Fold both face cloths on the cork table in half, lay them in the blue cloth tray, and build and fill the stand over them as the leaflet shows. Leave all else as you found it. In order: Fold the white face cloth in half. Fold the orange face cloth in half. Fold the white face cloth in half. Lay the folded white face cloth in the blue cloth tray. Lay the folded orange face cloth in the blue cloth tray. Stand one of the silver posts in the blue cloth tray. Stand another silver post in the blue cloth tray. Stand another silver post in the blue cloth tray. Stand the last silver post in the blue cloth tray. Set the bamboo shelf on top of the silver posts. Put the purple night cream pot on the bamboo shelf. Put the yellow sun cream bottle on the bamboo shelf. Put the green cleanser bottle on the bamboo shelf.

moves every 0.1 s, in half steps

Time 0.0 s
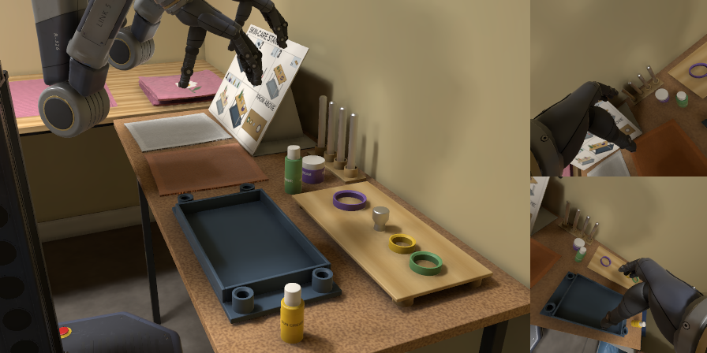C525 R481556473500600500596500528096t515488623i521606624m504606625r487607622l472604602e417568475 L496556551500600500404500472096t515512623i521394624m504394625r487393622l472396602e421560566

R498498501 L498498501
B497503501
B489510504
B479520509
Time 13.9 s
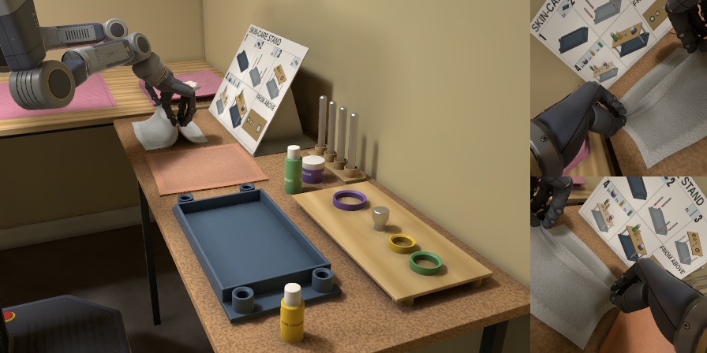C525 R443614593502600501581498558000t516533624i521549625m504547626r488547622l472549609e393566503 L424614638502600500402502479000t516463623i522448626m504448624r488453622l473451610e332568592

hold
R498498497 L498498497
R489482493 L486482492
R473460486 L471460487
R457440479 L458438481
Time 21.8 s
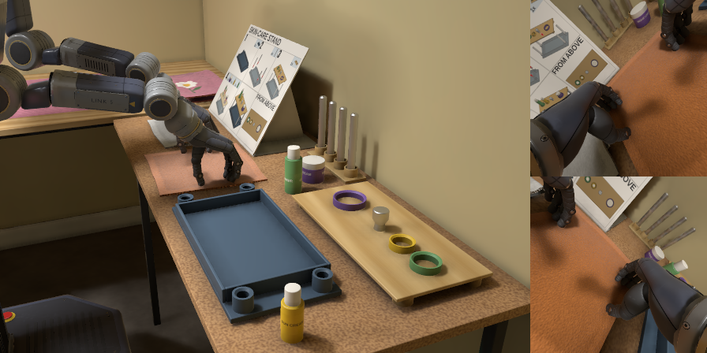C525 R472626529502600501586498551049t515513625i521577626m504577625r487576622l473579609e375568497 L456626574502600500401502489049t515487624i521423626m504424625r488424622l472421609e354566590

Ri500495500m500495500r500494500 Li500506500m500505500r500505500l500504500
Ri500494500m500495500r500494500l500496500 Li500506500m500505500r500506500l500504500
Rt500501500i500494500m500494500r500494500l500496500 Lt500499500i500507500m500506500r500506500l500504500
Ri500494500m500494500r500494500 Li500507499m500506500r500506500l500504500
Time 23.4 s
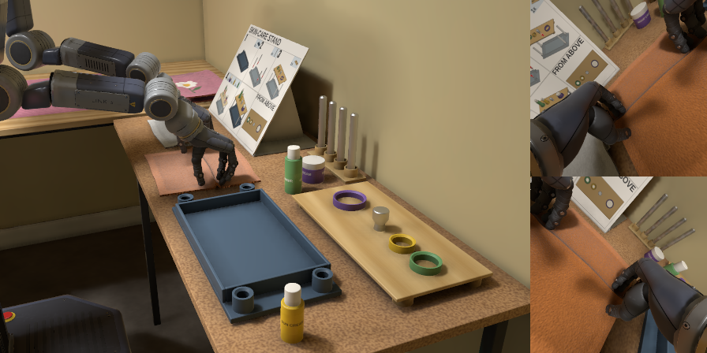C525 R472626529502600501586497551033t515511625i522558627m504560625r487547622l472555610e375568497 L457626574503600500401503489029t515488624i521445627m504443626r488452622l472446610e354566590

Rt500511500i499494498m500497500r500503500 Li500508498m500506499l500506500
Rt500517498i499491496m500495499r500503500 L494508501499500503500i500508498m500506500
Rt501522497i499489495m501493498r500502500l501498500 Lm500506500
R496508498t501522496i499489496m501493498r500499500 Lm500505500
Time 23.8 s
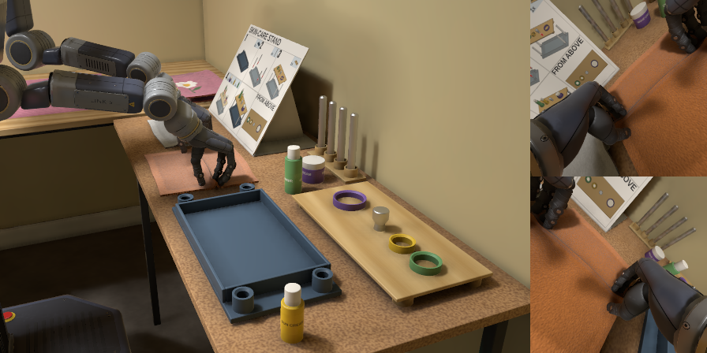C525 R472627528502600501586498551023t515515624i521551624m504557625r487550622l472552610e374568497 L457626574502600500401502489024t514488624i522450625m504448626r488453622l472451610e354566590

Rt501519497l500498500 Lt501489500i499502500m500502499
Rt501516498r500498500 Lt501482499i499504498m500504498
Rt501512498i500497500m500496500r500498500l500498499 Lt502477497i499507497m500505497
Ri500496500 Lt502478496i499508497m500506498
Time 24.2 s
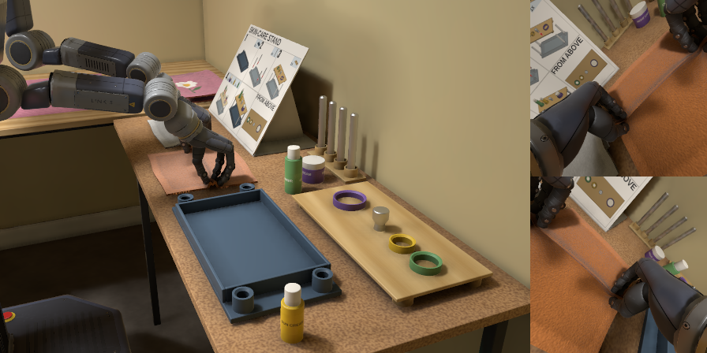C525 R472627528502600501586498551007t516527623i521546624m505552624r487547622l472549609e375568497 L456627574502600500401502489007t515477624i521458622m504452624r488453622l472451610e354566590

Rt501512498i500494499m500495500 Lt502481496m500506498
Rt501513497i499494497m500495499 Lm500504499
R497504499t501515497m500495499 L497502502t501485497
R493492497m500495499 L493490500t501485497
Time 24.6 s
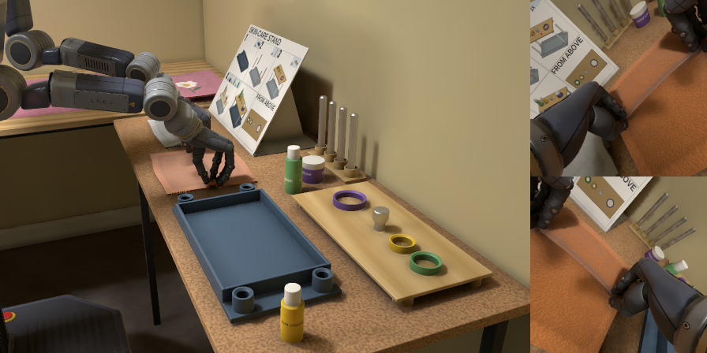C525 R472626528502600501586498551004t515527624i520544623m504547624r487547622l473549609e375568497 L456626574502600500401502489002t516472624i521456623m504454624r488453622l472451610e354566590

R488476496 L488476500i499504498
R485458495t501516496m500497499 L485460498t500487497
R482448494m500497499 L481448495t500487497
R481452495i500495498 L481452495
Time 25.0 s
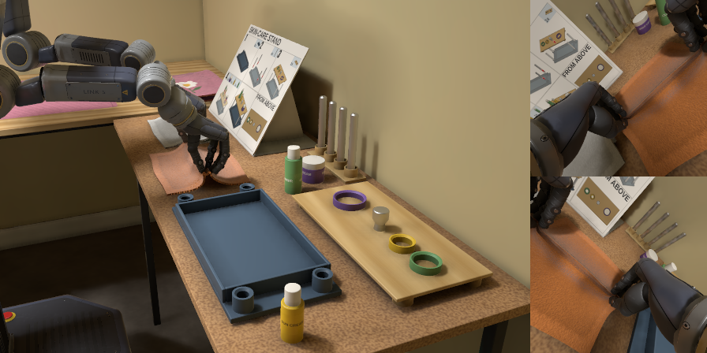C525 R469619528502600501586498551002t515528624i520544623m504545624r487547622l473549609e371568498 L454619573502600500401502489001t516470624i521454624m504454625r488453622l472451610e350567591

R485460495 L484462496
R492478498 L492478498
hold
hold
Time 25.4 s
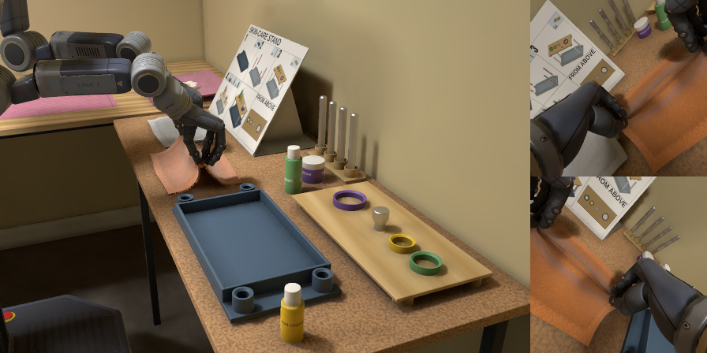C525 R467614527502600501586498551002t516528624i521545624m504545624r487547622l473549609e369567498 L452614573502600500401502489001t516470624i521453624m504454625r488453622l472451610e349567591

Rt501515496
R497498499
R495494499 L495496499
R482478494 L481478495
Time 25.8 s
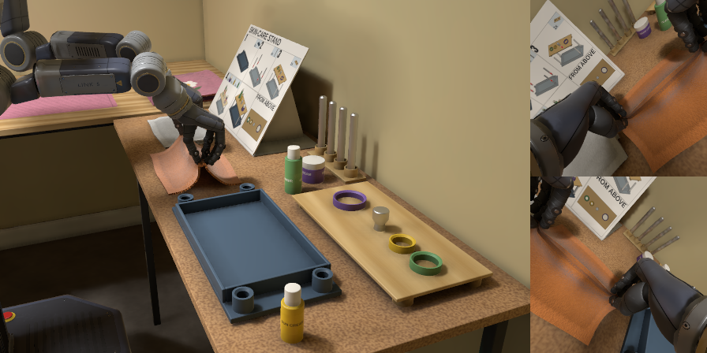C525 R467613527502600501586498551002t516528624i521545624m504545624r487547622l473549609e369567498 L451613573502600500401502489001t516470624i521453624m504454625r488453622l472451610e349567592

R468456489 L466456490
R453436484 L453436484501500502500
R444424481498500501500e461492517 L443424483
R441418480498500504500 L440418483
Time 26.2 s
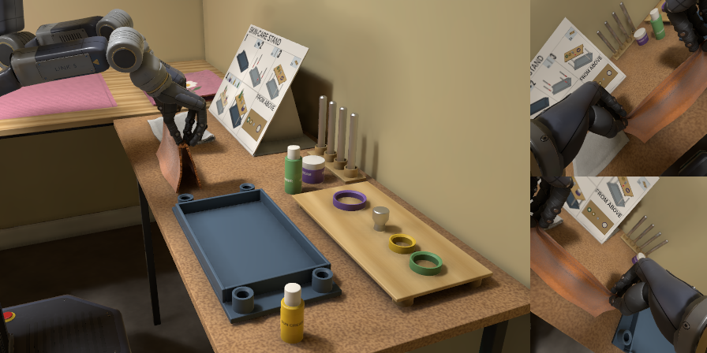C525 R457599523502600501586498551002t516529624i521545624m504545624r487547622l473549609e361566500 L441599569501600500401501489001t516470624i521453624m504454625r488453622l472451610e344568593

R450426484498500504500 L450428484500500504500
R492472498499500505500 L492474498500500507500
R538522512497500507500 L538522512500500507500
R558548518495500508500 L559546520500498507500
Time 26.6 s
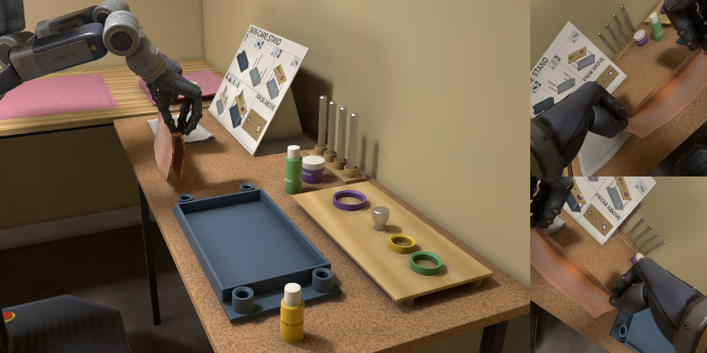C525 R457596524498600499586503551002t516529624i521545624m504545624r487547622l473549609e363567500 L442596569497600500401497489001t516470624i521453624m504454625r488453622l472451610e346568592

R558550518497500507500 L559550520500500507500e539494479
R554548519497500507500 L554550519500500507500
R548546517494500506500 L548548517498500508500
R545546517495500508500 L546548518498500508500
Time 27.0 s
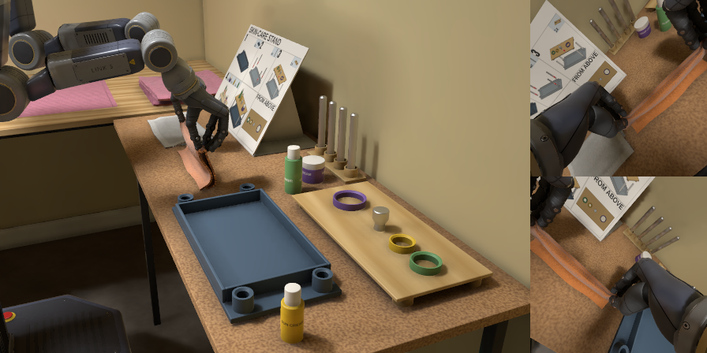C525 R469607527492600495586509550002t516529624i521545624m504545624r487547622l473549609e377568496 L454607573490600499401490489001t516470624i521454624m504454625r488453622l472451610e356566588

R546546518494500509500 L546548518499500510500
R547546516494500509500 L546546518499500510500
R544544515494500509500 L545544517499500510500
R539540514495500510500 L539542514499500510500
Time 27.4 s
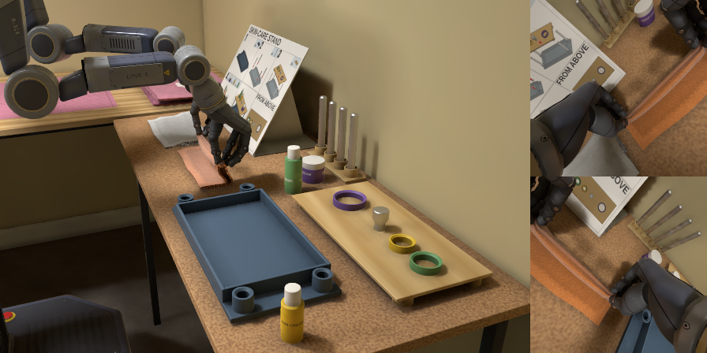C525 R479617531484598491585519550001t516529624i521545624m504545624r487547622l473549609e392567495 L464617577482598498402482489001t516469624i521454624m504454625r488453622l472451610e368561586

R533536512494500509500 L534540514499500510500
R528534511495500508500 L531536512499500510500
R524528509497500507500 L525528510499500510500
R515516505498500504500 L514516508
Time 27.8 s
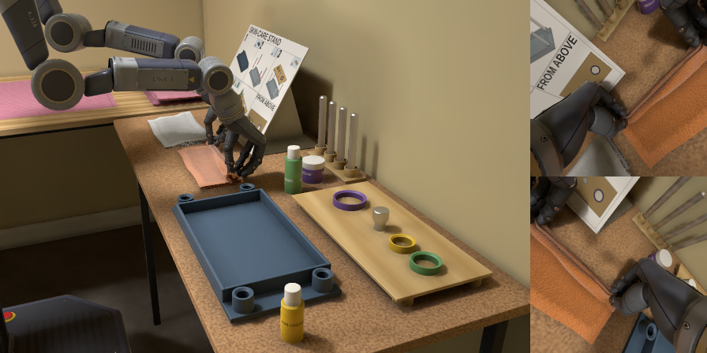C525 R486624533478597487583526549001t516529624i521545624m504545624r487547622l473549609e404563495 L470624579474596497404474489000t516469624i521454624m504454625r488453622l472451610e380555586

hold
hold
hold
hold
